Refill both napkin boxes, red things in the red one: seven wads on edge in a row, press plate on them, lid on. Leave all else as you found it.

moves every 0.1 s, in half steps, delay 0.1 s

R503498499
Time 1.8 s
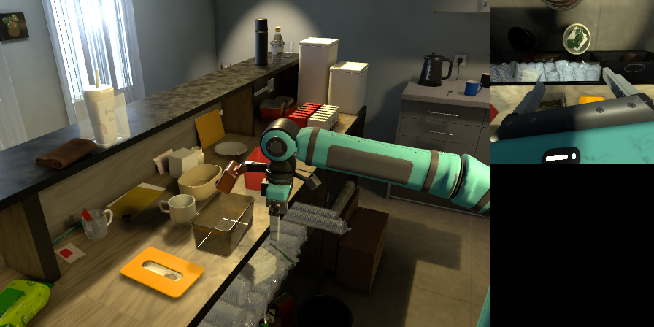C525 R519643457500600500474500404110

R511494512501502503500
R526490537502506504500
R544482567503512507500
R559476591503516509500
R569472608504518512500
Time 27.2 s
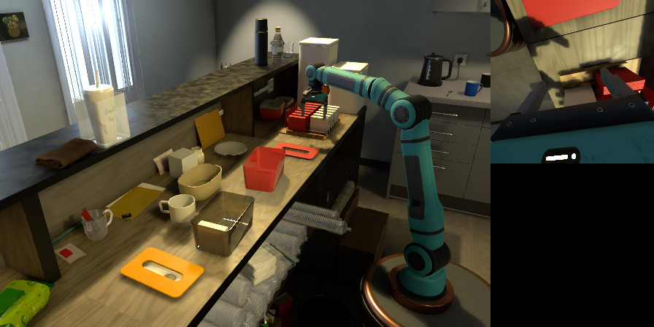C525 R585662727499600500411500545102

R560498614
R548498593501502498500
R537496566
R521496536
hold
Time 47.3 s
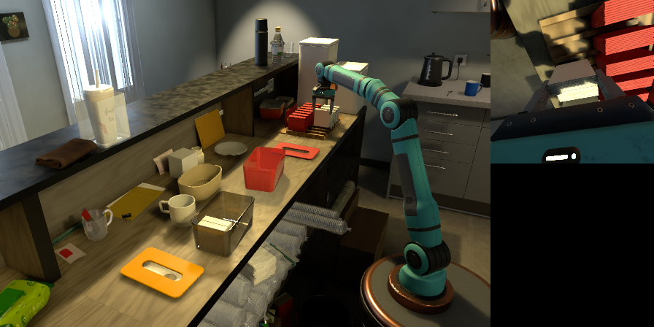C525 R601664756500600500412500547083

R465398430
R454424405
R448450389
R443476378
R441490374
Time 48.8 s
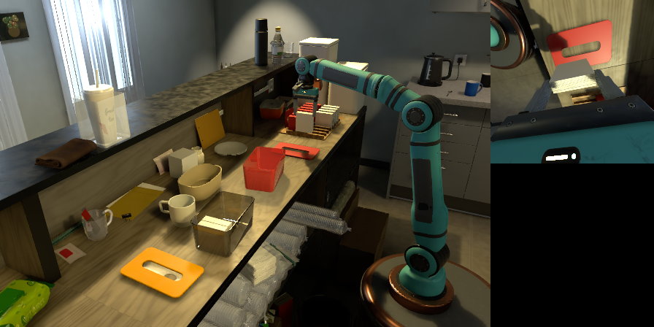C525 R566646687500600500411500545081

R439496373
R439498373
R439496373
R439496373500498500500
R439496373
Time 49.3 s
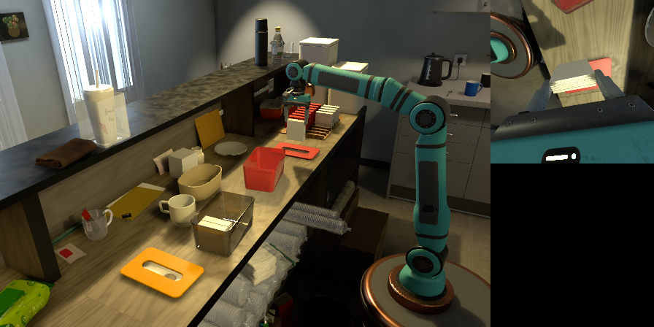C525 R553646660500600500411500545081

R439496373
R439496373
R439496373499498502500
R439496373
R439498373
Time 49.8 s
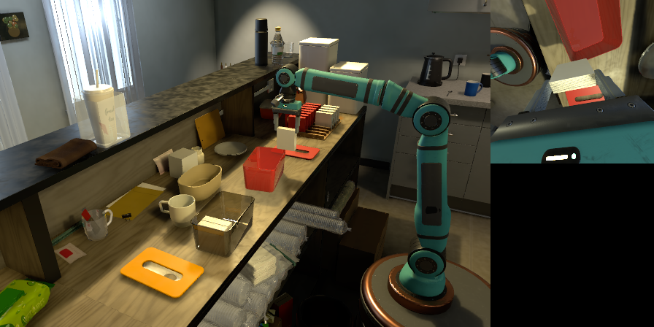C525 R539646634500600501410500544081

R439498373
R439498373
R438496375
R438498375
R438498375
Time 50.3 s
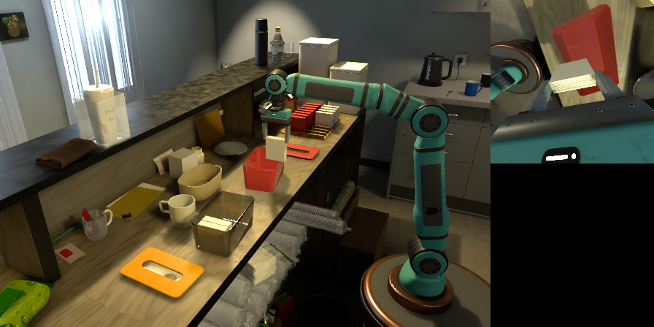C525 R526646607500600501410500544081

R438496375499498502500
R439496376
R438498375
R441498374
R438498375
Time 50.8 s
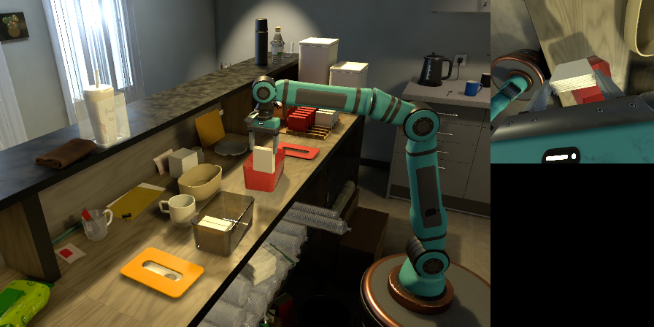C525 R513646580500600501410499543081

R439498376
R439498376498498499500
R439498376
R439498376
R439498376
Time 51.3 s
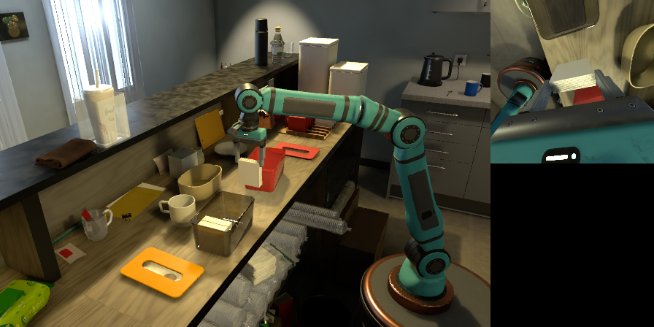C525 R500646554500600501409500542081

R439498376499498502500
R439496376
R441498377
R442496380
R444498387
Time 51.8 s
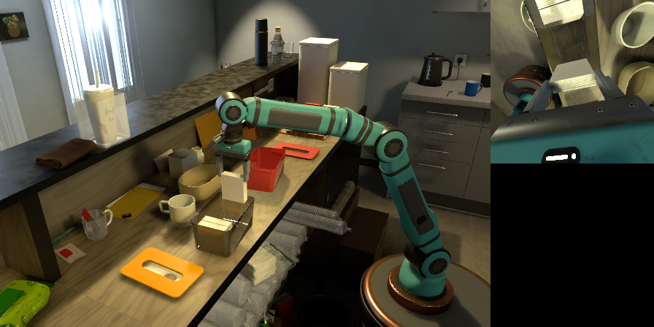C525 R486646527500600501409500542081

R455498406
R469498432
R484496463
hold
hold
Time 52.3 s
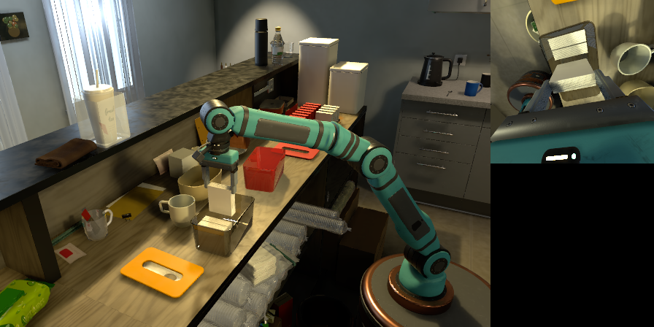C525 R478646511500600501409500542081

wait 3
R502498504
R504498505
hold
R504496505
hold
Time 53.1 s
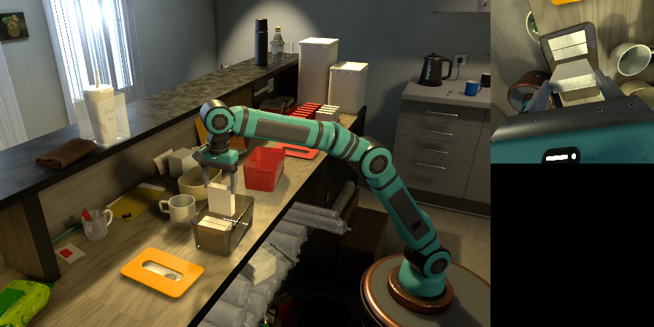C525 R478646511500600500409500542081

hold
hold
R500520500500496500500
R496544499
R496574499500496500500
R500586500
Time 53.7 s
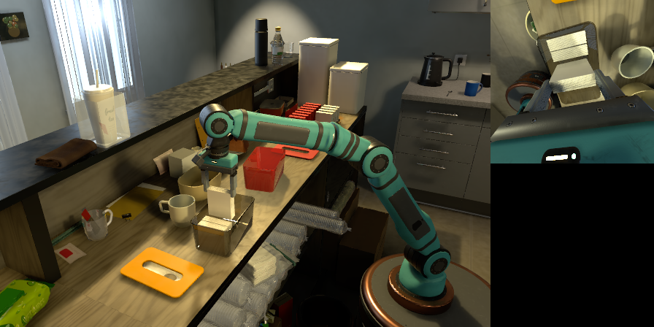C525 R477651511500600500408500540081

R503582502
R504570501
R501558498
R499550497
R501538496
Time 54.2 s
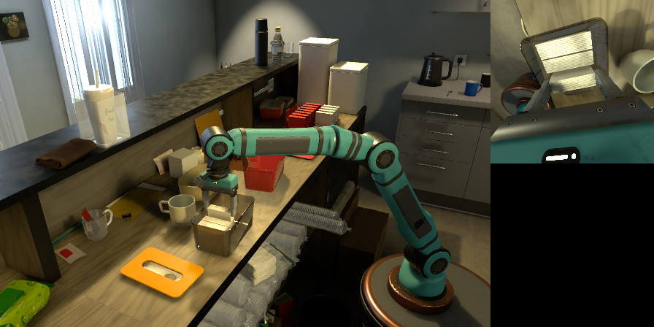C525 R477668510500600500408500540081

R502530497
R501518498
R502506501500500500515
R502500501
hold
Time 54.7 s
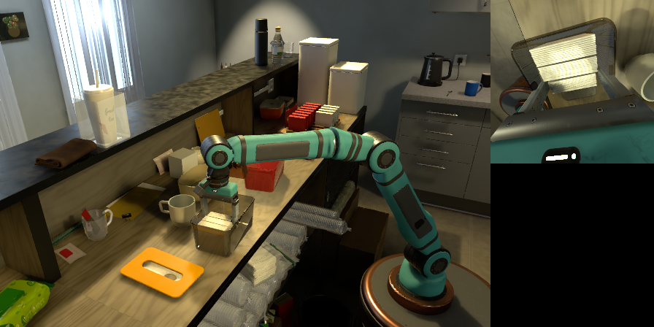C525 R477673510500600500408500540096

hold
hold
hold
R503468502
R505442506
R512430521
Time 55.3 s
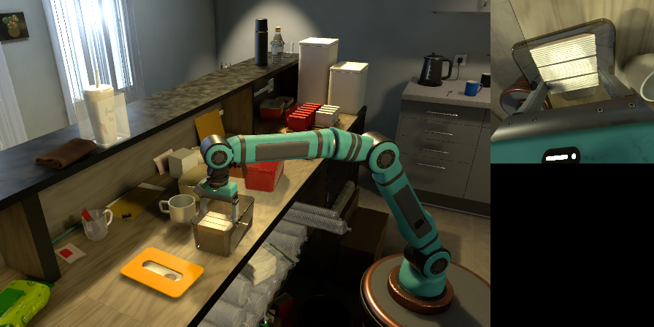C525 R477671510500600500408500540096

R522440542
R538462575503500499500
R554478602504500498505
R563490621507500497500
R565494627507502497500
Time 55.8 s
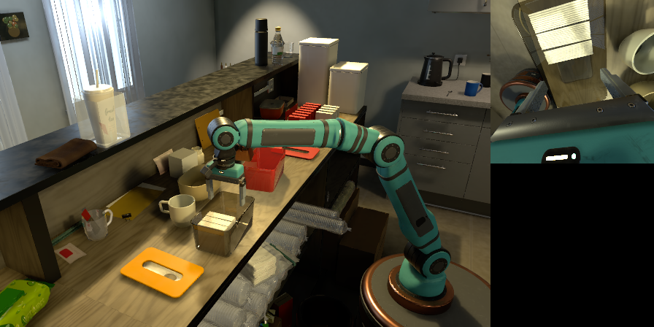C525 R483662522501600502408500540101

R566494630507502497500
R568494631507502497500
R568494631507500497500
R568496631507500497500
R568496631507502497500
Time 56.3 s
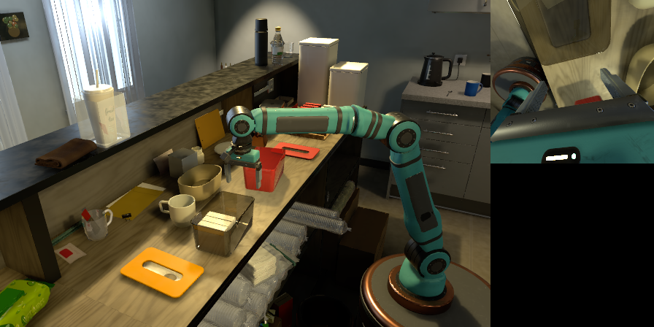C525 R497661550503600506409500540101

R569496630507502497500
R569494630507502497500
R567494628507500497500
R566494630507500497500
R566494630507502497500
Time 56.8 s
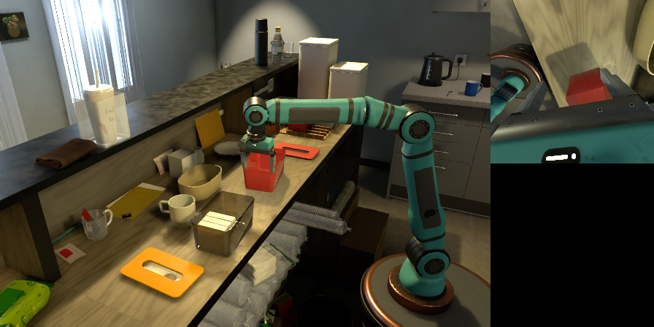C525 R511661577505599510409500541101

R568496631507502497500
R569494630507502497500
R567496628507500497500
R567494628509502497500
R566496630
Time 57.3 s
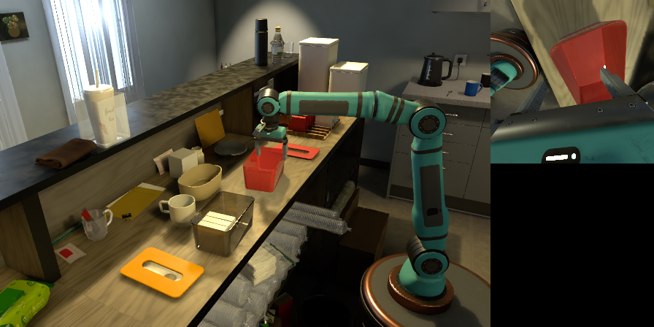C525 R525661605507599514409500542101

R566496630509502497500
R567496628
R567494628508500496500
R567494628507500497500
R566494630507502497500
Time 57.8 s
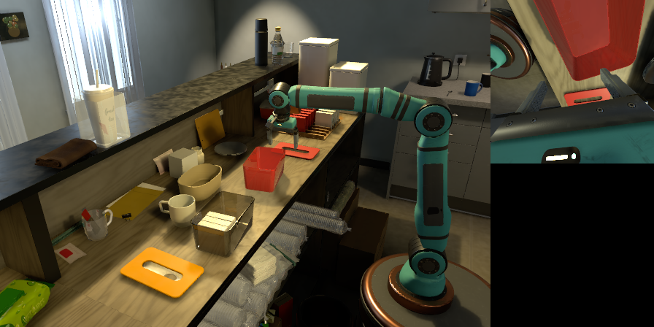C525 R538660632509598518409500543101

R564494629507502497500
R565496627508502496500
R565496627509500497500
R567496628509500497500
R566494630
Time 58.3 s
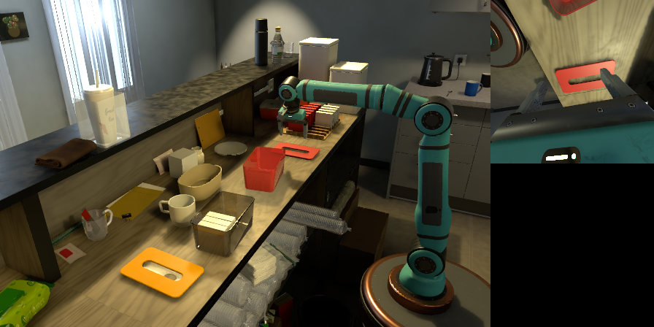C525 R552660660511597522410500543101

R566494630507502497500
R564494629507502497500
R565494627509502497500
R565494627508502496500
R565496627508502496500
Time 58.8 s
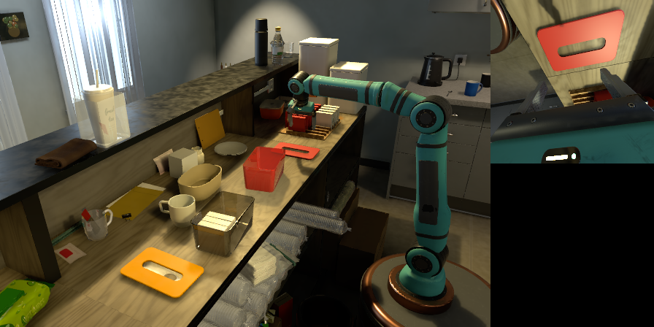C525 R566659687513596526410500544101

R564496629507502497500
R566494630508500498500
R567494628508500498500
R567494628508500496500
R565494627508502496500
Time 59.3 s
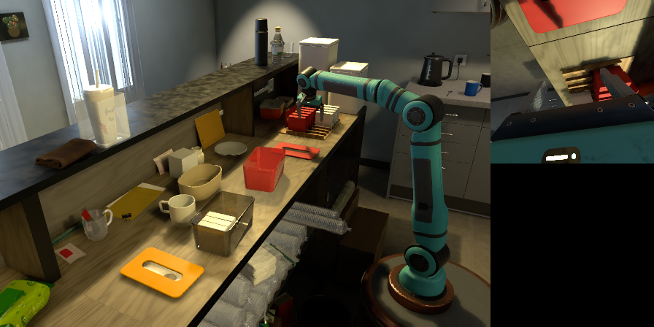C525 R580659715515594530411500545101

R564494629508502496500
R564494629507502497500
R564494629507502497500
R565496627507502497500
R565496627508500496500
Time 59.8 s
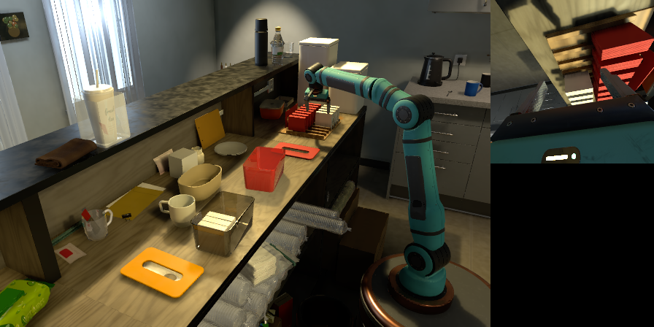C525 R593658742518593534411500546101

R565494625508500496500
R562494618508500496500
R553496597507502497500
R539496570
R522494539
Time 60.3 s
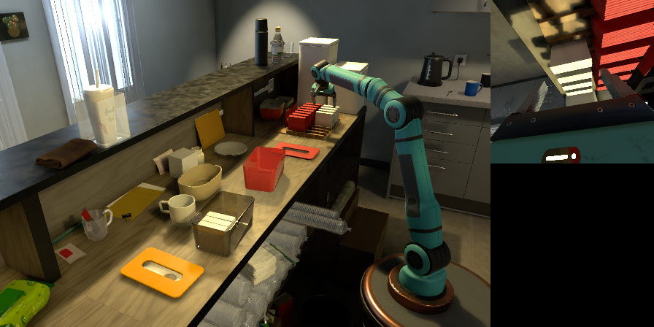C525 R606658767520591537411500546101

R510496517503500499500
hold
R502496497
hold
hold
hold
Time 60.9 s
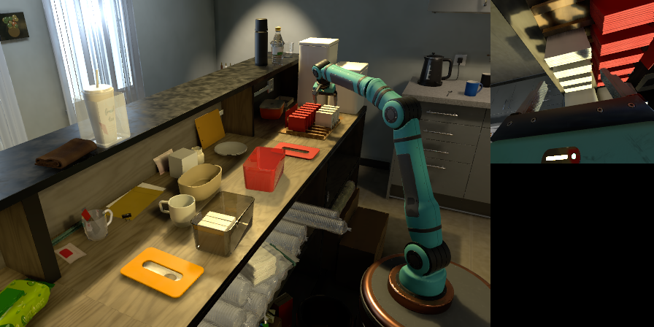C525 R608658771520590538411500547101

R501496496
R500496493
hold
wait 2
R501502496492500504500
R499508494484500509500
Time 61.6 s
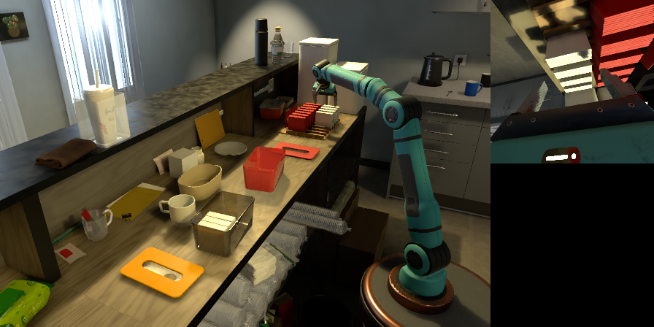C525 R608658770520590539411500546101

R500518493475500515500
R498524489468500519500
R499526487462500520500
R496528488459500521500
R496524488462500520500
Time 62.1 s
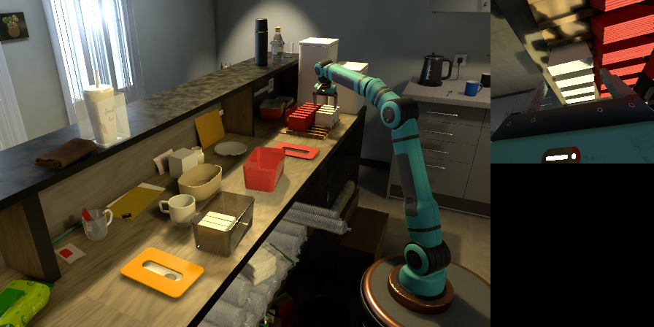C525 R607662769511597522411500547101

R498524489466500518500
R500528490477500513500
R499536494
R501538496
R502532497
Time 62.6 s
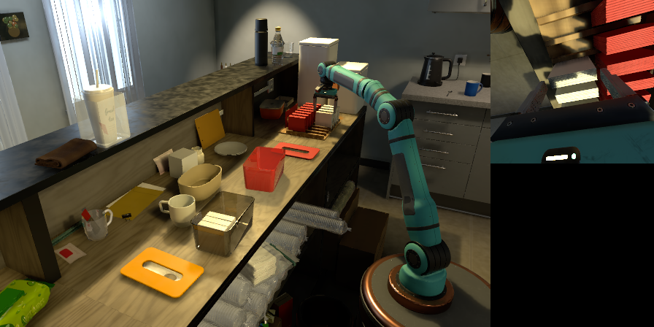C525 R606669767500600500411500546101

R504520498
hold
hold
R502496497500500500483
hold
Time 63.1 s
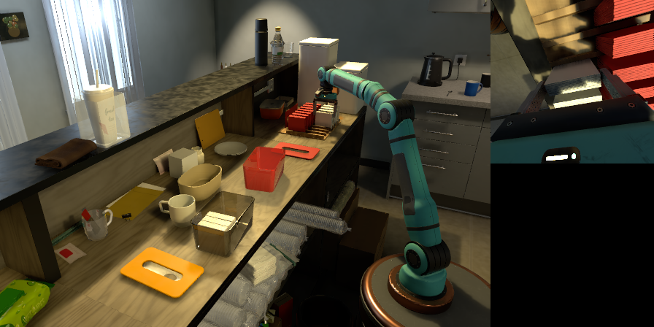C525 R606674767500600500411500546101

hold
hold
hold
hold
R501468498500500500497
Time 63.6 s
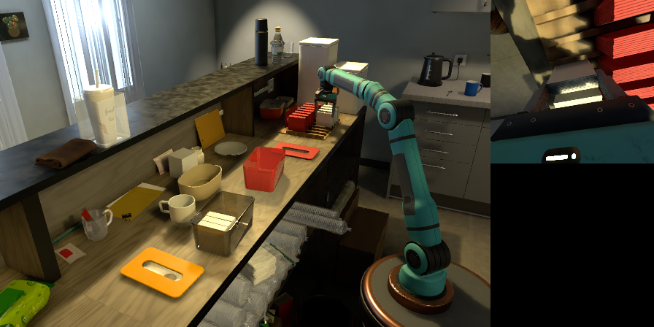C525 R606674767500600500411500546085

R499440497500500500496
R495412489500500500509
R491406474500500500497
R477410448
R462418421
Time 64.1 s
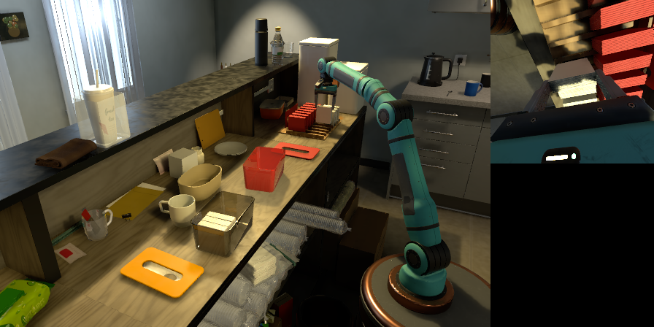C525 R605660765500600500411500546083

R450426400
R443436388
R442454383
R441472377
R439486373500498500500
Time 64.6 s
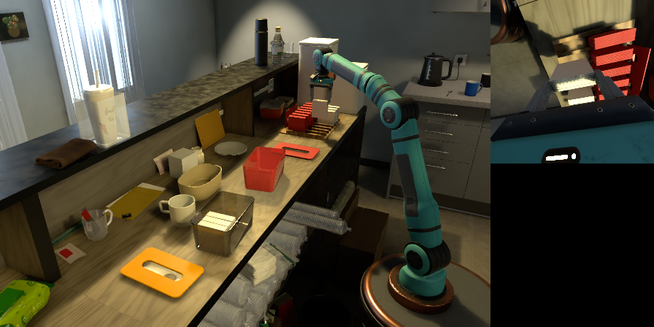C525 R594647744500600500411500547081

R438492371
R437496372
R438496371
R439496373499498502500
R438496371
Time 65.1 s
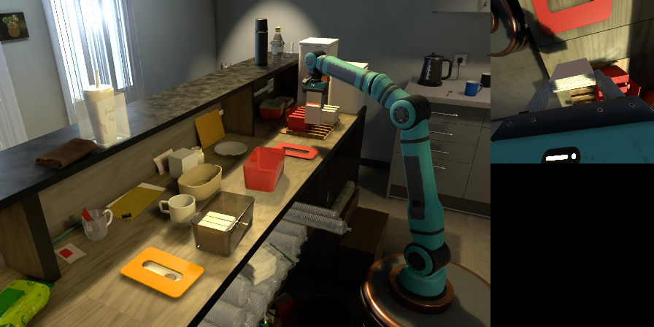C525 R581646717501600500411500546081

R437496372
R438496371
R438496371
R440496372500498500500
R437496372
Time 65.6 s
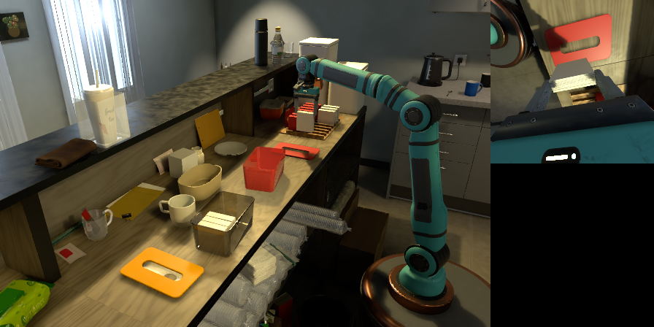C525 R567646690500600500411500545081

R437496372
R437496372
R437498372499498502500
R437496372
R438496371
